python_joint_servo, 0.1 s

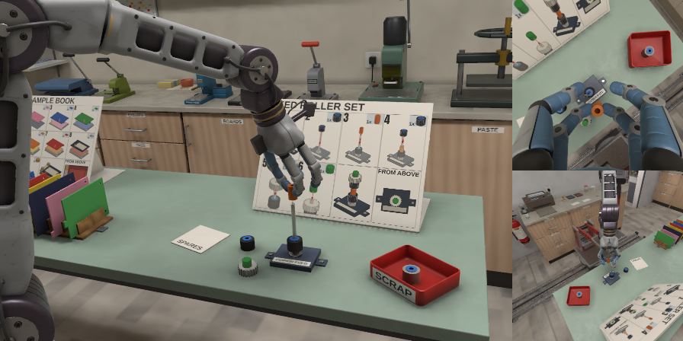R joints 37 7 105 0 47 90, 746 -331 186, 28 -22 -94, -61 -79 0, 35, tips 19 -26 146, 18 26 146, -18 13 146, -18 -14 146. Torso joints 279. Camera -91 -617 552, 85 38 -35, 38 -92 -8
arm.servo_j([0.654, 0.121, 1.834, -0.008, 0.826, 1.579])
arm.gripper.move(0.035)
arm.move_thumb(0.019, -0.026, 0.146)
arm.move_index(0.018, 0.026, 0.146)
arm.move_middle(-0.018, 0.013, 0.146)
arm.move_ring(-0.018, -0.014, 0.146)
torso.move(0.279)

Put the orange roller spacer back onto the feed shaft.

arm.servo_j([0.622, 0.152, 1.809, 0.009, 0.819, 1.559])
arm.move_index(0.018, 0.027, 0.146)
arm.move_middle(-0.018, -0.002, 0.140)
arm.move_ring(-0.018, 0.001, 0.141)
